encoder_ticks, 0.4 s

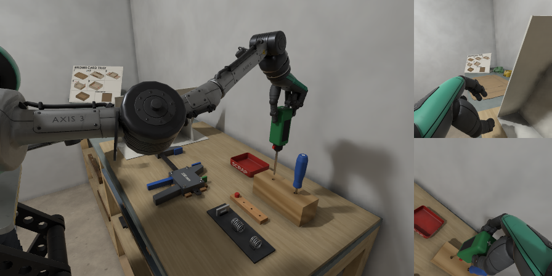R joints 82 15 -40 45 39 -76 11, 718 -198 292, 1 -2 -100, 100 7 1, 36, tips 16 20 124, 23 71 126, 6 70 125, -10 43 56, -22 42 51. L joints -34 14 2 137 -61 -74 110, 326 417 124, 61 43 -67, 5 -86 -50, 45, tips 15 -17 124, 24 -77 125, 6 -77 126, -10 -40 66, -21 -40 59. Torso joints 340. Base. Camera 188 -630 508, 50 77 -40, 84 -54 0
2978,2223,1588,2554,2488,1189,2169,36,16,20,124,23,71,126,6,70,125,-10,43,56,-22,42,51,1656,2206,2070,3607,1357,1203,3302,45,15,-17,124,24,-77,125,6,-77,126,-10,-40,66,-21,-40,59,340,0,0,2048

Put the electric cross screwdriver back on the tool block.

2977,2224,1588,2560,2488,1186,2171,21,19,59,110,21,50,119,5,51,118,-10,43,56,-21,41,52,1725,2200,2106,3563,1399,1229,3256,45,15,-17,124,24,-77,125,6,-77,125,-10,-40,65,-21,-40,60,340,0,0,2048
